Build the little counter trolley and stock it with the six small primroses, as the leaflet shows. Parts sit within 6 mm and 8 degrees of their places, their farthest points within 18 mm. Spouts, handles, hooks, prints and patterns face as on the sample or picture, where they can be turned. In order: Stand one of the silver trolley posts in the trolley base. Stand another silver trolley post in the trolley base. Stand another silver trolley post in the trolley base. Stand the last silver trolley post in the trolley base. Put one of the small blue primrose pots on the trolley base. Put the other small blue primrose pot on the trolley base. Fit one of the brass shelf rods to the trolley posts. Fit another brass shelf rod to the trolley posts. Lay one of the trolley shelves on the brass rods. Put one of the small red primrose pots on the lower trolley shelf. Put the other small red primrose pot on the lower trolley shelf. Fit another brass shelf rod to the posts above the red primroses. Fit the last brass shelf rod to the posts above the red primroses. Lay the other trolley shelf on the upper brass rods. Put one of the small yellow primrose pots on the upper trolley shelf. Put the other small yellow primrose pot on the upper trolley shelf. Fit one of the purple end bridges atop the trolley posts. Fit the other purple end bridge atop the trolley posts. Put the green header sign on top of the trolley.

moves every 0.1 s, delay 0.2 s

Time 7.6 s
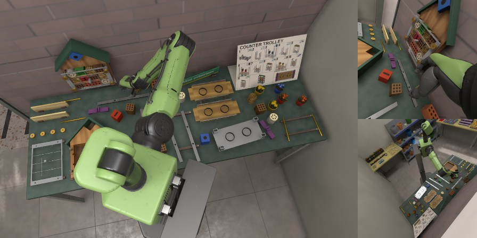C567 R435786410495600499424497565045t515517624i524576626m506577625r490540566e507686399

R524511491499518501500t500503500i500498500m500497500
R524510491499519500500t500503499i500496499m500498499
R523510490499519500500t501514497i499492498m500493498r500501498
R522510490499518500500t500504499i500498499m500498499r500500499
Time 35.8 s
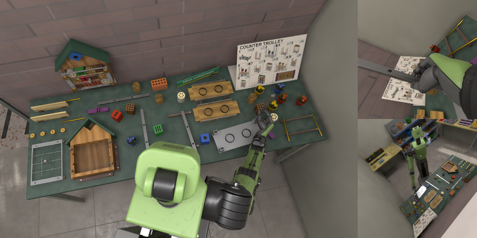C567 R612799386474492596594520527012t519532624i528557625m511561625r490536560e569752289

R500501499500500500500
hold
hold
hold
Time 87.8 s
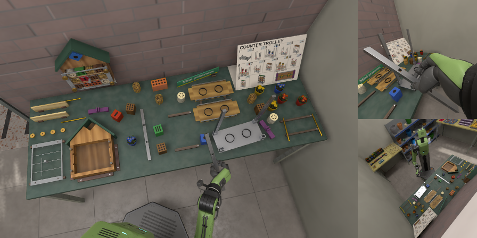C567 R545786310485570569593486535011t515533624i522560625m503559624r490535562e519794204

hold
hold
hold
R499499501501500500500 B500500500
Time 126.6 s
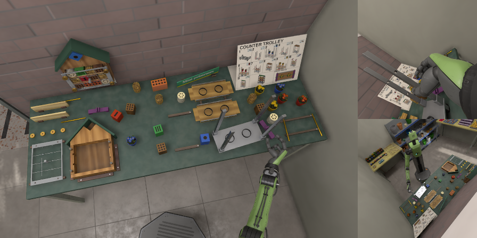C567 R616797346473508596596499527035t510521624i521571626m504571626r490535562e574782229

R454514493485498496500
R454512489485498497500
R454510485484498497500
R455508482484497498500
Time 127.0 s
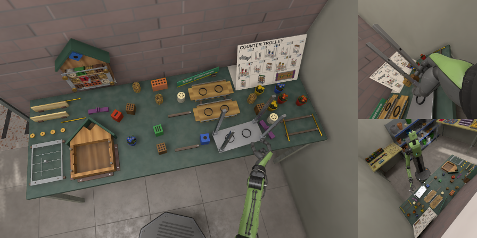C567 R597804343472531591596501529035t510521624i521571626m504571626r490535562e566788222

R456506480484497498500
R457504477484496499500
R458502474485496499500
R459500472485496500500
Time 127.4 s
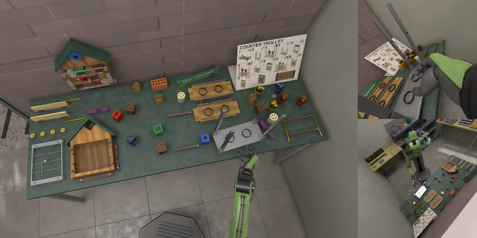C567 R579807335469552580594506533035t510521624i521571626m504571626r490535562e557793216

R461498469485495501500
R463496467485495501500
R464495466485495502500
R466494464486494502500
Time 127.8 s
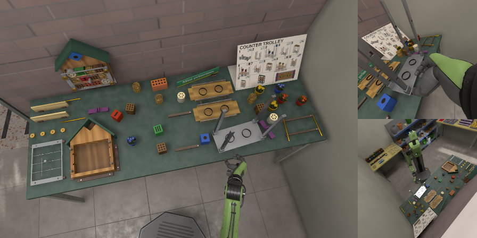C567 R563806321464568564592515536035t510521624i521571626m504571626r490535562e548795211

R467493463487494503500
R469492462487494503500
R472491463487495503500
R478492468489495503500
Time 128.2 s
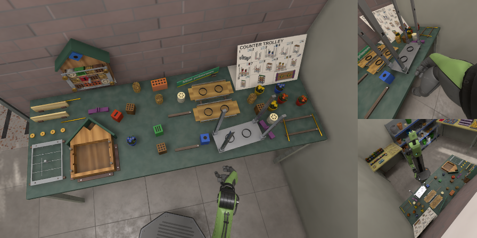C567 R549803304456577547588526540035t510521624i521571626m504571626r490535562e538797207

R482494475492496503500
R488496483495497502500
R492497490497498502500
R496499495498499501500
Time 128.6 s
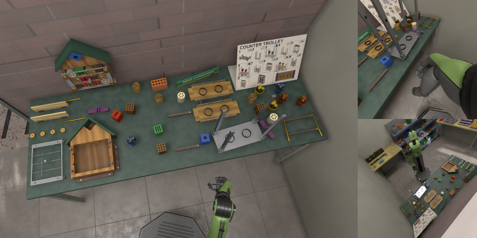C567 R541801293451580536585533541035t510521624i521571626m504571626r490535562e534797206

R499500499
hold
hold
hold
hold
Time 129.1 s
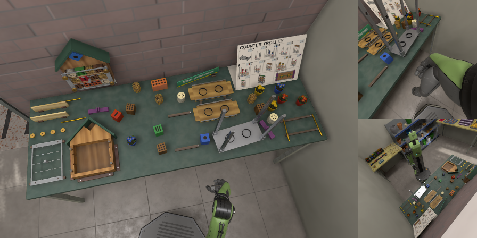C567 R540800291450580533584535541035t510521624i521571626m504571626r490535562e532797206

B502500501
B508500505
B517500512
B527500519
B536501525
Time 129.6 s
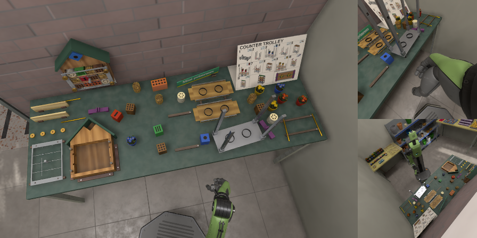C567 R539800293450580533584535542035t510521624i521571626m504571626r490535562e532797207

B544501530
B550502534
R499500501 B556502537
B562502541
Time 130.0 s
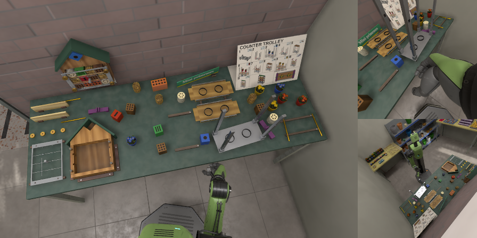C567 R534800317447580528580535549035t510521624i521571626m504571626r490535562e534797231

B566503543
B569503547
B570503546
B571503546
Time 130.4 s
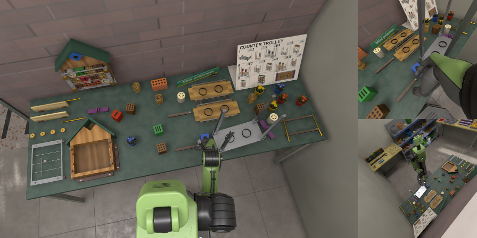C567 R522800350444580521572535559035t510521624i521571626m504571626r490535562e533797265

B570503546
B568503545
B564503543
B559503539
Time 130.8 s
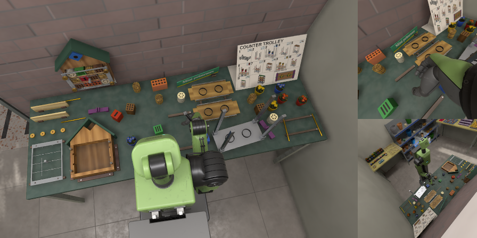C567 R504800383442580513563535569035t510521624i521571626m504571626r490535562e528797301

B554502535
B548502530
B540501526
B532501521
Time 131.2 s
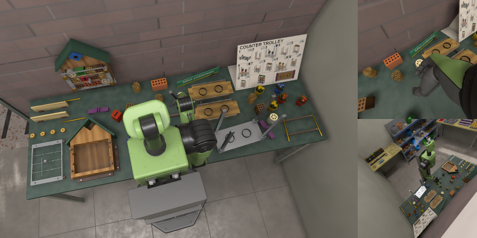C567 R489800405441580507556535575035t510521624i521571626m504571626r490535562e521797322

B523501515
R501499498 B515501509
B506501504
B498501506
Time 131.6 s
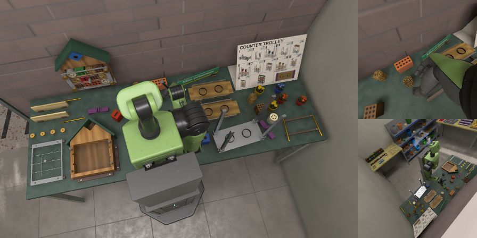C567 R478800418440580503552535578035t510521624i521571626m504571626r490535562e515797340

B492500515
B488500527
B484500537
B480500546
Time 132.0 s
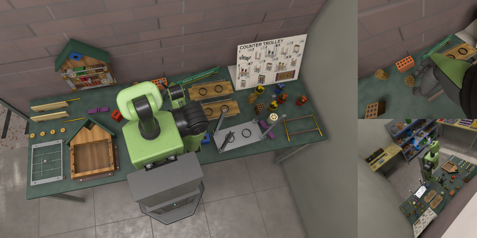C567 R477800416440580502550535579035t510521624i521571626m504571626r490535562e515797339

B476499555
R500499499 B472499563
B469498569
B467498575
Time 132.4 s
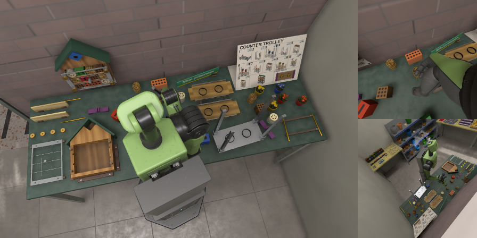C567 R464800405441580493537535586035t510521624i521571626m504571626r490535562e514797334

R500500500 B465497579
B463497583
B461497585
R500500499 B461497584
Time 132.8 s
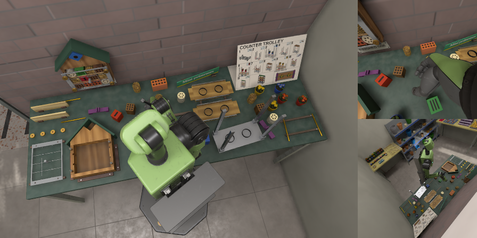C567 R450800385444580479517535592035t510521624i521571626m504571626r490535562e514797328

B461496585
B462496584
B463497579
B465497574
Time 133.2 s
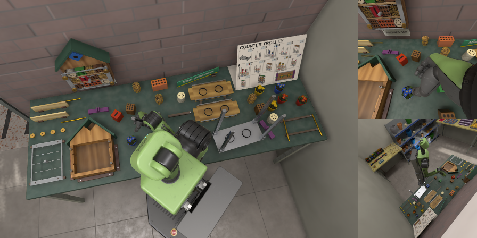C567 R439800360451580466493535593035t510521624i521571626m504571626r490535562e516797321

B467497570
B470497564
B473498556
R500500501 B476498548
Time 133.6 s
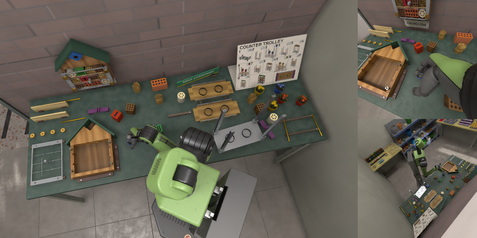C567 R436800338459580456474535590035t510521624i521571626m504571626r490535562e519797315

B480498539
B485499531
B490499521
B494499513
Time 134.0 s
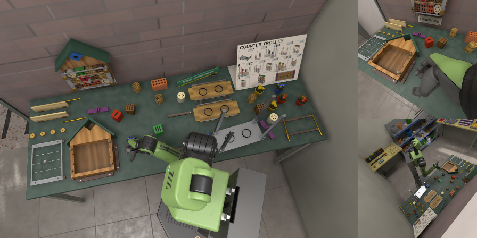C567 R437800324465580452463535586035t510521624i521571626m504571626r490535562e521797313

hold
R500500500
hold
hold
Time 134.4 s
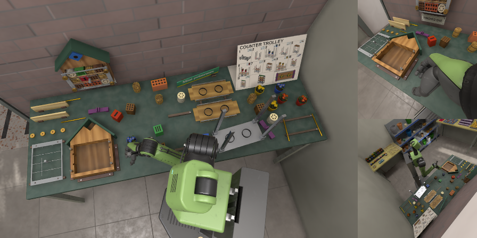C567 R437800322466580451461535585035t510521624i521571626m504571626r490535562e522797312

R499501502501499500500t505494501i503507500m502507500r500504503 B500500500
R497503504503498499500t505485501i503516500m502515500
R494505509505495498500t504484500i502516500m502516500r500503503
R491507513508492497500r500502502
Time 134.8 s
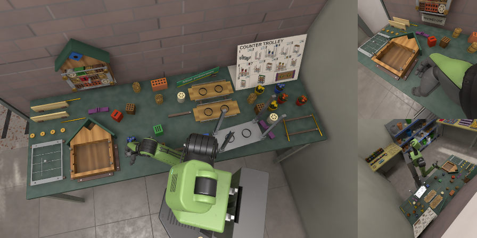C567 R437801323466581452460534585042t513518625i523575626m505576626r490538563e522797312

R490510517511490496500
R490511520512488496500
R492510522513488496500
R493509524513488497500
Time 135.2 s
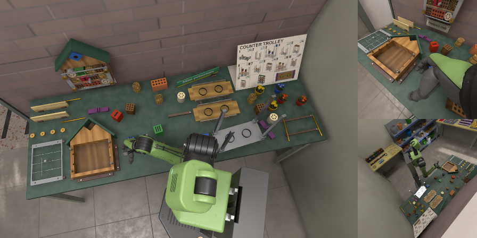C567 R433805330478589460449525583069t515505624i524589626m507589626r490540566e518797320

R494508524513488497500
R495508524514487496500
R497507525514487496500
R498507525513488497500
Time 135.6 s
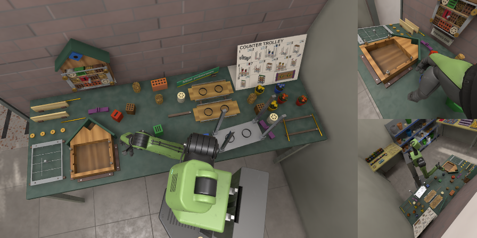C567 R431809341490596475436512575069t515504624i524589626m507589626r490540566e517796328

R499506523513489497500
R500504522512489497500
R501503518510491497500
R501503514508492498500
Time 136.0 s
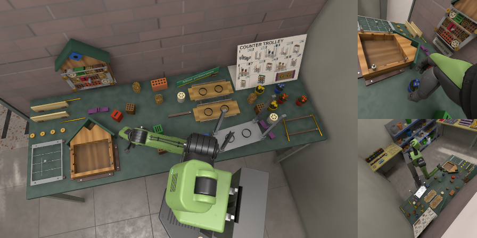C567 R431812352498600493424503564069t515504624i524589626m507589626r490540566e518794335

R502502509506494499500
R502501505503497500500
R501500502501499500500
hold
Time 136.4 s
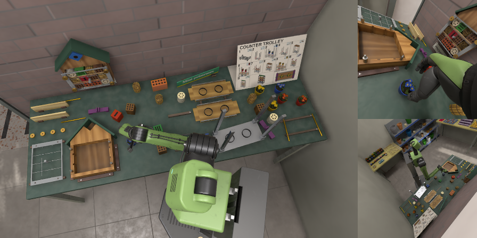C567 R432813356500600502418499558069t515504624i524589626m507589626r490540566e520793338

hold
R500499500500500500500
hold
hold
hold
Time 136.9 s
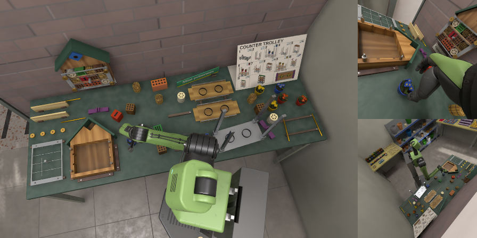C567 R432813356500600502418499557069t515504624i524589626m507589626r490540566e520793338

R499506501
R499513501
R500523501499499500500
R500530501
R500530501499499500500
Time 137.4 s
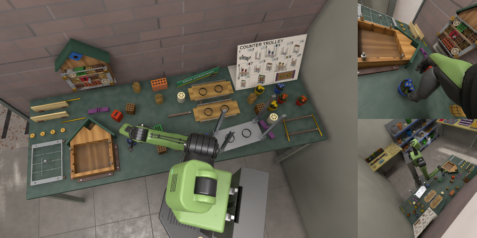C567 R431816357500600502418499557069t515504624i524589626m507589626r490540566e521793337

R499526501499499500500
R499521501
R500517500
R501513500500499501500
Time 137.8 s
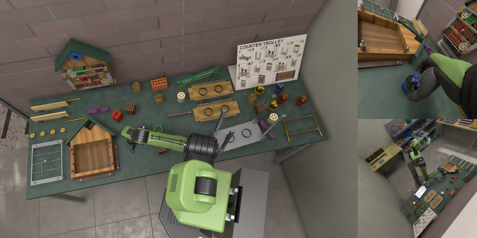C567 R431828357501600500417500556069t515504624i524589626m507589626r490540566e524794335

R500510500
R500505500
hold
hold
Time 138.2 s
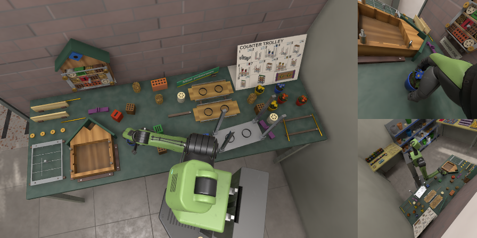C567 R431834357500600500416500555069t515504624i524589626m507589626r490540566e525794334

Rt500506500i500496500m500495500
hold
Rt500506500i500496500m500495500
Rt500505500i500496500m500495500
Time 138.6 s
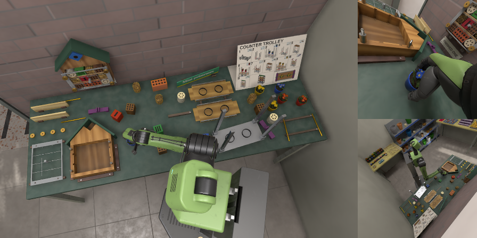C567 R431834357500600500416500555064t515507624i524587626m507586626r490540566e525794334

Rt500504500i500496500m500495500
Rt500504500i500495500m500494500
Rt499504500i500495500m500494500
Rt499504500i500495500m500494500
